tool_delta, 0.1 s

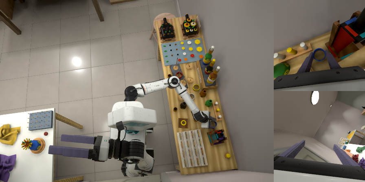R -330 671 62, -97 -24 8, -20 91 36, 128. L 440 1665 291, 57 82 -9, -16 0 -99, 53. Base. Camera 1694, -10 94 33, 99 10 0

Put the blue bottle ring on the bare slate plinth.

R500500500 L503500495500500500490 B500500500
